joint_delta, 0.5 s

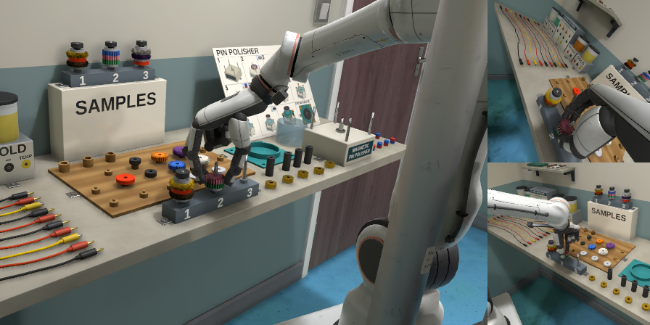R joints 1 -13 126 23 58 -89, 476 112 63, 0 0 -100, 62 78 0, 32, tips 22 39 177, 34 93 179, 9 93 178, -15 61 79, -31 59 72. Torso joints 394. Base. Camera -360 558 463, 80 -49 -36, -49 -87 10

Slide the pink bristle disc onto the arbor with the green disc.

R500499496496504503503t500499500i500503500m500502500r500500500l501500500 B500500500
